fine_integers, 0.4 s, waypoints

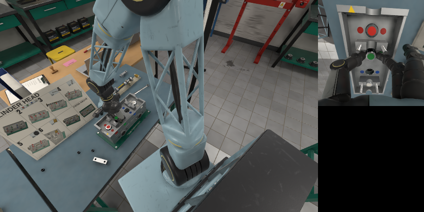R 488 96 115, 1 1 -100, 96 30 2, 25, tips 0 -26 176, 30 96 176, 0 23 178, -30 97 176. Base. Camera -1 158 780, 48 -37 -79, -61 -79 0
48785,9560,11492,18622,25261,293,2515,0,-2573,17551,3034,9561,17629,0,2273,17783,-3034,9735,17566,0,0,0

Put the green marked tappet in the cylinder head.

48775,9534,11541,18625,25252,269,2713,0,-2673,17551,3034,9552,17635,0,2393,17798,-3034,9698,17584,0,0,0
